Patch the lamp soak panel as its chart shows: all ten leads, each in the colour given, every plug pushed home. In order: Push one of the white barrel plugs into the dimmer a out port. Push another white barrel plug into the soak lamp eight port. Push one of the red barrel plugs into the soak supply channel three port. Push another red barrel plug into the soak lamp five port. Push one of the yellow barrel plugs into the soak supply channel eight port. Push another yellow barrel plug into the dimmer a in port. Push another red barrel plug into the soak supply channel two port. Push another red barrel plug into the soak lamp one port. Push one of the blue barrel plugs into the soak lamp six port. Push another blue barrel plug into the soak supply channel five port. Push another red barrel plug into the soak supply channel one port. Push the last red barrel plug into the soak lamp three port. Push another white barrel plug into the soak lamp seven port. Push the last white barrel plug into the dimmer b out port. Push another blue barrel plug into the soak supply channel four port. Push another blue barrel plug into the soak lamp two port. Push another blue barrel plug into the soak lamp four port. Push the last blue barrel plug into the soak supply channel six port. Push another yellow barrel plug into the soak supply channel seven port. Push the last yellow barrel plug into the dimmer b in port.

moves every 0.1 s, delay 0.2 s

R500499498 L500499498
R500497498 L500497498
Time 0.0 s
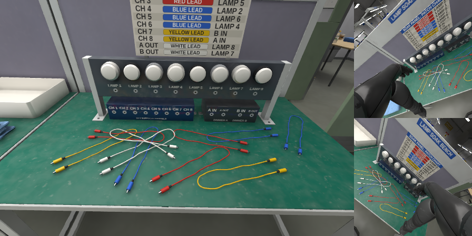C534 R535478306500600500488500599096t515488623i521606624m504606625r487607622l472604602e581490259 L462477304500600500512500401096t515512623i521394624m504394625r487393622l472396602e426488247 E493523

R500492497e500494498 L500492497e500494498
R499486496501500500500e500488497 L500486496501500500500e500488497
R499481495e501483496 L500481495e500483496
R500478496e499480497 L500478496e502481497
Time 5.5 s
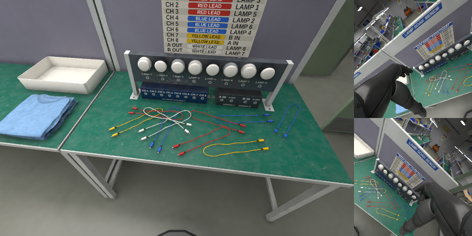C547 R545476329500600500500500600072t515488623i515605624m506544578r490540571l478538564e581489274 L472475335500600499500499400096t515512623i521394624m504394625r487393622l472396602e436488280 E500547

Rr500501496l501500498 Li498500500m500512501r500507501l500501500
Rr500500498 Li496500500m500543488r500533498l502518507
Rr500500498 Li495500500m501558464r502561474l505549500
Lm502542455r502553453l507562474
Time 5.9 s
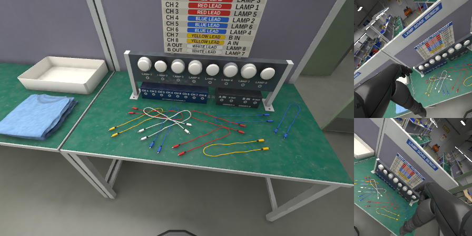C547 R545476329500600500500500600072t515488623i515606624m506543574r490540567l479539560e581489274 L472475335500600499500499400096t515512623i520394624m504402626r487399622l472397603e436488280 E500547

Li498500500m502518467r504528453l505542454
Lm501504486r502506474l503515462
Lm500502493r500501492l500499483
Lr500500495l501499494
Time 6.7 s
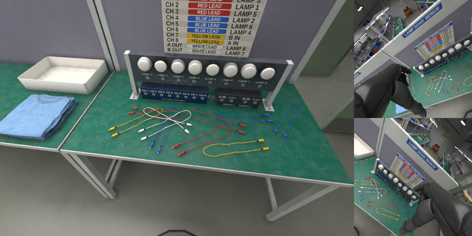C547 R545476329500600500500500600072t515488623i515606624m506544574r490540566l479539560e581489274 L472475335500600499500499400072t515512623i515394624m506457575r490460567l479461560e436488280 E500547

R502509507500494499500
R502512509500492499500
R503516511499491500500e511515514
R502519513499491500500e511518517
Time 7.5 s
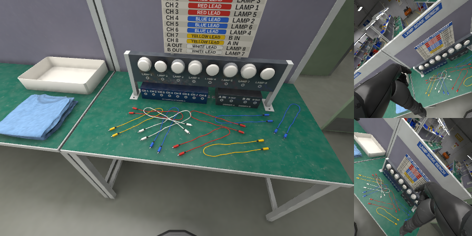C547 R546488337501600497481503598072t515488623i515606624m506544574r490540566l479539560e587498281 L472475335500600500500500400072t515512623i515394624m506456574r490460566l479461560e435488280 E500547

R499535520496493506500e512530519
R499539519496493506500e513534518
R500541518496494507500e513537517
R500544517496494508500e514540515
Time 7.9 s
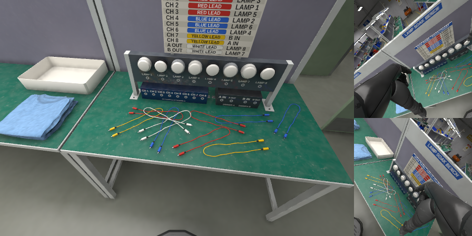C547 R546500345495600492471506596072t515488623i515606624m506544574r490540566l479539560e592509289 L472475335500600500500500400072t515512623i515394624m506456574r490460566l479461560e435488280 E500547

R501546516496494508500e514543513
R502547514497495509500e515544510
R504547511497496509500e515546507
R505548508497497509500e515546504
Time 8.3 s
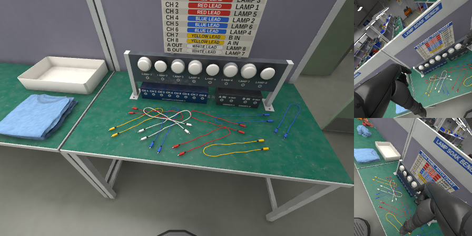C547 R546521353484598485461508592072t515488623i515606624m506544574r490540566l479539560e597524295 L472475335500600499500499400072t515512623i515394624m506456574r490460566l479461560e435488279 E500547

R506549506497497510500e515549500
R507549504497498510500e516549495
R509551502498499509500e515547492
R510548498499500508500e515544488
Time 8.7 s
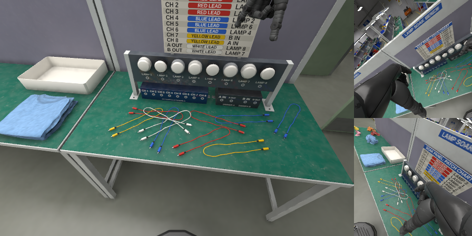C547 R548541356472594480456506590072t515488623i515606624m506544574r490540566l479539560e604543296 L472475335500600499500499400072t515512623i515394624m506456574r490460566l479461560e435488279 E500547

R511548495498501508500e515545483
R513546493498502508500e515543479
R514545490499502507500e515539476
R514543488500502506500e514537473
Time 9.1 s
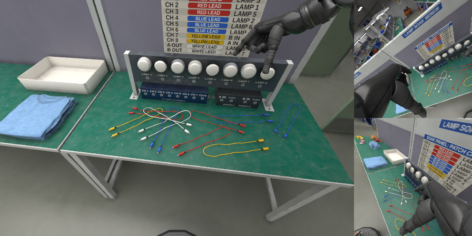C547 R551559356462590478456503590072t515488623i515606624m506544574r490540566l479539560e610563291 L472475335500600499500499400072t515512623i515394624m506456574r490460566l479461560e435488279 E500547

R513541485499503505500e513533471
R513540484498504504500e512529470
R513537482498504503500e512525468
R512535481499504502500e512522466
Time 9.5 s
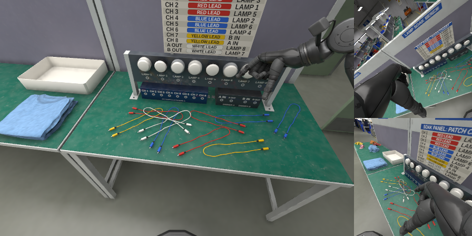C547 R558579351453586479460500591072t515488623i515606624m506544574r490540566l479539560e616578280 L472475335500600499500499400072t515512623i515394624m506456574r490460566l479461560e435488279 E500547

R511533479499504502500e511518466
R511529479499504501500e511514466
R510527478499504500500e510510467
R509525478499503500500e509507469
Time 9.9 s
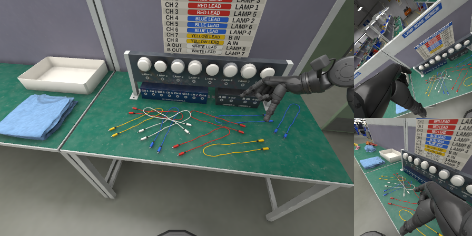C547 R563594344449584481465500594072t515488623i515606624m506544574r490540566l479539560e621587267 L472475335500600499500499400072t515512623i515394624m506456574r490460566l479461560e435488280 E500547

R507522478499502499500e509503470
R506520478499502499500e508501472
R505517479499502498500e507499474
R504515480499501498500
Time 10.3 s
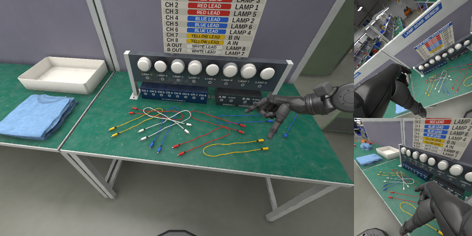C547 R567604335448584482469501595072t515488623i515606624m506544574r490540566l479539560e625590254 L472475335500600499500499400072t515512623i515394624m506456574r490460566l479461560e435488280 E500547

R503513481499500498500
R502512481499500498500
R501510483499500498500
R500508485
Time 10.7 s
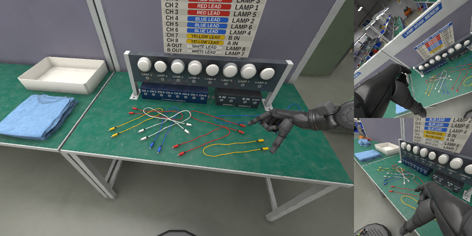C547 R569610327450585482471503596072t515488623i515606624m506544574r490540566l479539560e628590244 L472475335500600500500500400072t515512623i515394624m506456574r490460566l479461560e435488280 E500547

R499507486499500498500
R498506487e504493489
R498504489500499499500e504492491
R498503491500499499500e503494493
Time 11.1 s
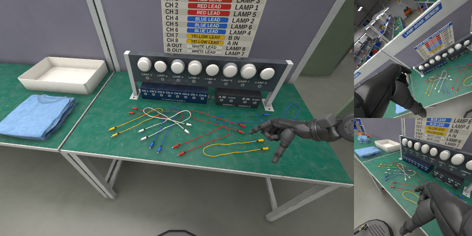C547 R569614321452586481471505596072t515488623i515606624m506544574r490540566l479539560e629588237 L472475335500600499500499400072t515512623i515394624m506456574r490460566l479461560e435488280 E500547

R499502493500499499500e502495495
R498502494
R498501496
R498501497
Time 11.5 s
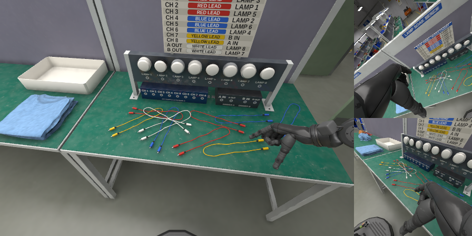C547 R569616318453586480470505595072t515488623i515606624m506544574r490540566l479539560e631585234 L472475335500600500500500400072t515512623i515394624m506456574r490460566l479461560e435488280 E500547

hold
hold
R499498500500500499500
hold
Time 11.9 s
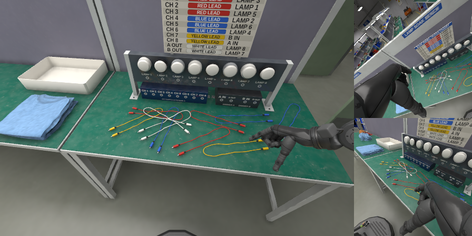C547 R569616317453586480470505595072t515488623i515606624m506544574r490540566l479539560e631585233 L472475335500600500500500400072t515512623i515394624m506456574r490460566l479461560e435488280 E500547

R499499500
L499500500
L499503502500501499500
L500506506499502499500
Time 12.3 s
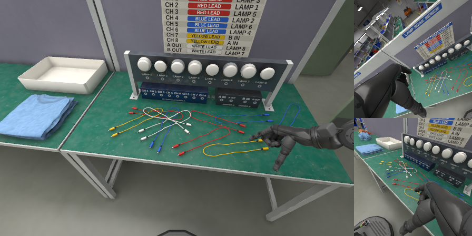C547 R569616317454587480470506595072t515488623i515606624m506544574r490540566l479539560e631584233 L472475335500600500500500400072t515512623i515394624m506456574r490460566l479461560e435488280 E500547

L500510510498503499500
L500514513498505499500
L501518515498506498500
L501521517497507497500
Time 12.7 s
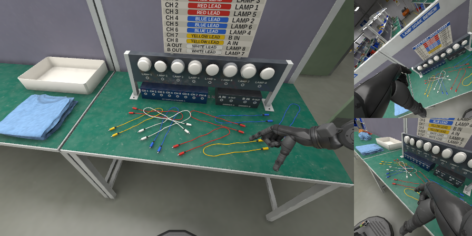C547 R569616317454587480470506595072t515488623i515606624m506544574r490540566l479539560e631584233 L473478338501600498496498400072t515512623i515394624m506456574r490460566l479461560e434490282 E500547

L502525518496507496500
L502528520496508496500e491523521
L502532521496509495500e489527523
L502535522496509494500e488530523
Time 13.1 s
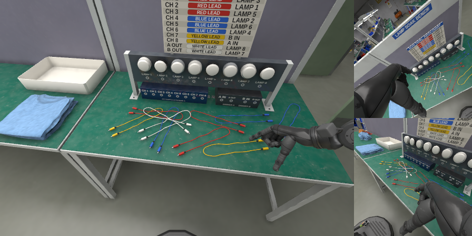C547 R569616317454587480470506595072t515488623i515606624m506544574r490540566l479539560e631584233 L474488345504600493486494401072t515512623i515394624m506456574r490460566l479461560e431495288 E500547

L502538521496509493500e486533522
L501540520496510492500e485536521
L500542519497510491500e484539520
L499544518497509490500e483544518
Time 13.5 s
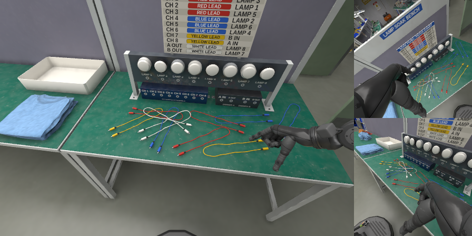C547 R569616317454587480470506595072t515488623i515606624m506544574r490540566l479539560e631584233 L476503354511598486473490404072t515512623i515394624m506456574r490460566l479461560e426507297 E500547

L498545515497508489500e483546516
L497547513497508488500e482549513
L495548511497507487500e482553510
L493548509498506487500e481553506
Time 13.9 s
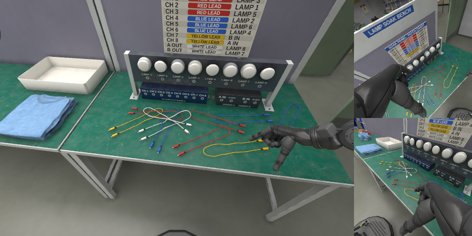C547 R569616317454587480470506595072t515488623i515606624m506544574r490540566l479539560e631584233 L477521361523595480459491409072t515512623i515394624m506456574r490460566l479461560e419524305 E500547

L491548507499505487500e481553502
Re500500500 L489547504499504487500e480555497
L486547501499502486500e481557492
L484546498500501487500e479555486
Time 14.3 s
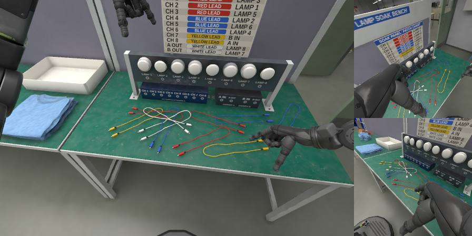C547 R569616317454587480470506595072t515488623i515606624m506544574r490540566l479539560e631584233 L475541365538589475451497413072t515512623i515394624m506456574r490460566l479461560e412546307 E500547

L482546495501499487500e478554481
L480545493501498488500e479551477
L479542491501497490500e482548474
L478540488501497491500e483544471
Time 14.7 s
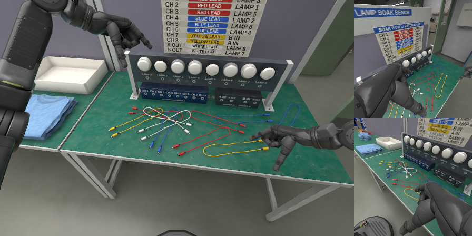C547 R569616317454587480470506595072t515488623i515606624m506544574r490540566l479539560e631584233 L469560364554581475451506413072t515512623i515394624m506456574r490460566l479461560e403569302 E500547

L477538485502496492500e482540467
L475537483502495493500e481536462
L473536481501494495500e480530460
L471535478500494498500e479523458
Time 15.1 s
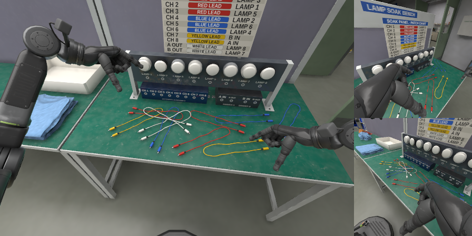C547 R569616317454587480470506595072t515488623i515606624m506544574r490540566l479539560e631584233 L461576360564574481457514411072t515512623i515394624m506456574r490460566l479461560e396587290 E500547

L469536476499493501500e478517457
L468535474497493503500
L470533472496494505500
L472530471496495506500
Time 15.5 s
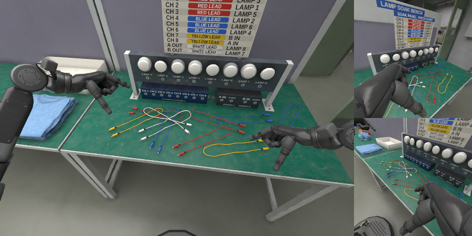C547 R569616317454587480470506595072t515488623i515606624m506544574r490540566l479539560e632584233 L449591351567573487466515407072t515512623i515394624m506456574r490460566l479461560e387598273 E500547

L476526471497496507500
L480523472497498507500
L484520473497499507500
L487517475497499506500e486486473
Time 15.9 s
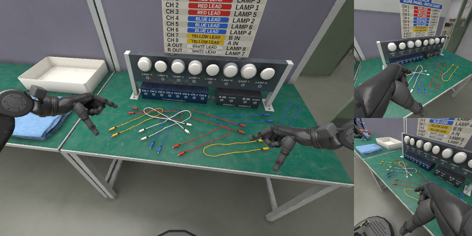C547 R569616317454587480470506595072t515488623i515606624m506544574r490540566l479539560e632584233 L439602341563577488471509405072t515512623i515394624m506456574r490460566l479461560e378598256 E500547

L490514476497500506500e486484476
L492512478497501506500e488484480
L495510480497501505500e491486484
L496508482497501505500e492486486
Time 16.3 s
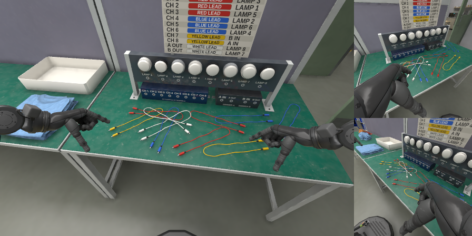C547 R569616317454587480470506595072t515488623i515606624m506544574r490540566l479539560e632584233 L433610330556582486472503404072t515512623i515394624m506456574r490460566l479461560e372593244 E500547

L497507484498502504500e493487489
L498506486498502504500e494489491
L499505488498502503500e495490493
L500503491e497491495
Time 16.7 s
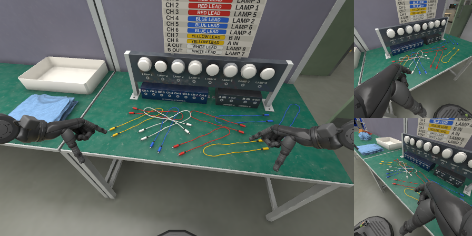C547 R569616317454587480470506595072t515488623i515606624m506544574r490540566l479539560e632584233 L431614322549585482470497405072t515512623i515394624m506456574r490460566l479461560e369587238 E500547

L500502494499501502500
L500501496
L500501498
hold
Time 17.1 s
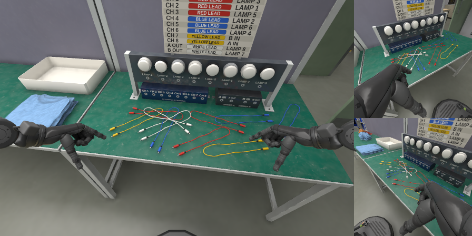C547 R569616317454587480470506595072t515488623i515606624m506544574r490540566l479539560e632584234 L431616318546586480469494405072t515512623i515394624m506456574r490460566l479461560e367584235 E500547

hold
R489502500500499500500t500502501i500498501 L500499500500501500500t500498501i500502501
R477505499500497500500t500507502i500493502 Lt500493502i500507502
R463508499501496499500t500512501i500488501 Lt500488501i500512501
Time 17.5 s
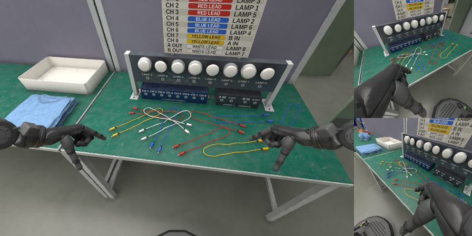C547 R569616317454587480470506595072t515488623i515606624m506544574r490540566l479539560e632584233 L431616318546587480469494405072t515512623i515394624m506456574r490460566l479461560e367583235 E500547

R454510499501495499500t500513500i500489500 Lt500487500i500511500
R445512498501495499500t500509500i500492498 Lt500491500i500508498
R441514497501494499500t500505500i499491489 Lt500495500i499509489
R441514497502494499500i500488483 Li500512483
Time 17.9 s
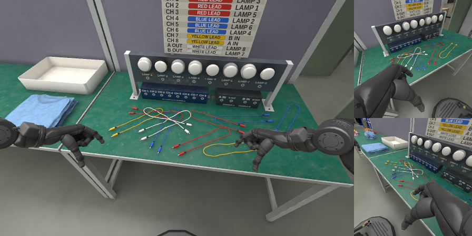C547 R556620316456587478465505594055t515498624i515592626m506544574r490540566l479539560e629590240 L431616318546587479468494405055t515502624i515408626m506456574r490460566l479461560e367583235 E500547

R441513498502494499500t500500497i501490485 Lt500500497i501510485
R441513498502494499500t501505493i502491493 Lt501495493i502509492
R441513497502494499500t501511485i502490498 Lt501489485i502510498
R442514497502494499500t501510484i501495499 Lt501490484i501505500
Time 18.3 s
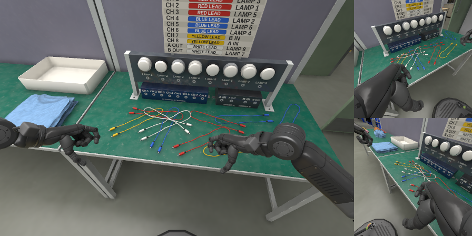C547 R529626315460588476456504590041t515505624i516577608m506544574r490540566l479539560e616605253 L431616318546587479468494405041t515495624i516423608m506456574r490460566l479461560e367583235 E500547

R442514497501494499500t500509489i500495500 Lt500491488i500505500
R442513497501494499500t500509495i500497500 Lt500491495i500503500
R440513497502494500500t501511498 Lt501489499
R441514497502494500500t500504499i501495498m500500499r500500499l500500499 Lt500496499i501504498m500500499r500500499
